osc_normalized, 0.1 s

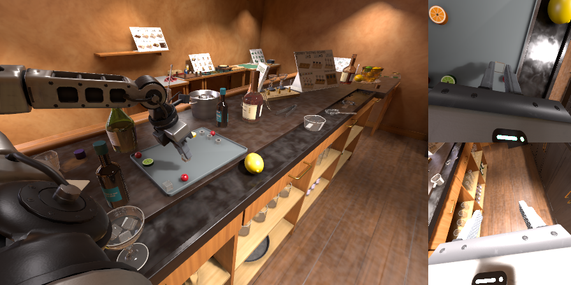R 530 -232 247, 84 12 -53, 14 -99 0, 76. L 353 477 76, 37 2 -93, 4 -100 0, 20. Base. Head 48 30. Camera 101 67 383, 58 64 -50, 74 -67 0

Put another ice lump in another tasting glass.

[0.000, 0.000, 0.000, 0.000, 0.000, 0.000, -0.39, -0.032, 0.004, 0.123, 0.000, -0.002, 0.046, 0.68, 0.000, 0.000, 0.000, 0.000, 0.000]
